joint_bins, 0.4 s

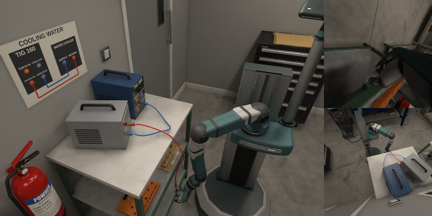R joints 47 89 103 -54 -93, 340 -355 466, -6 -82 -57, 84 26 -47, 19, tips 15 23 124, 15 71 126, 6 43 74. Torso joints 550. Base. Camera 1060 -107 1725, -74 -33 -59, -39 92 -3

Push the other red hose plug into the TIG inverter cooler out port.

128 129 129 127 135 50 128 128 128 128 128 128 128 128 128 128 128 128 128
